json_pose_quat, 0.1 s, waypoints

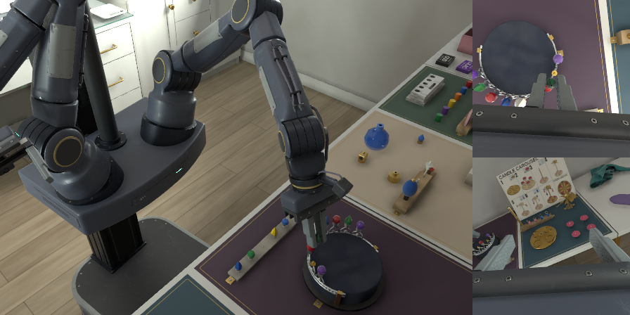R 202 -353 300, 92 -19 -36, -29 -92 -27, 110. L 624 -2 146, 34 -12 -93, -35 -94 0, 15. Base. Camera 804 -520 809, -45 61 -65, 80 60 0
{"right": {"position": [0.202, -0.353, 0.300], "rotation": [0.025, -0.798, 0.202, -0.567], "gripper": 0.110}, "left": {"position": [0.624, -0.002, 0.146], "rotation": [0.031, 0.968, -0.174, 0.180], "gripper": 0.015}, "base": [0.000, 0.000, 0.000]}

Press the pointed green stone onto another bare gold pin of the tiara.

{"right": {"position": [0.201, -0.353, 0.300], "rotation": [0.025, -0.798, 0.201, -0.567]}, "left": {"position": [0.631, -0.014, 0.125], "rotation": [0.031, 0.967, -0.173, 0.184], "gripper": 0.000}}
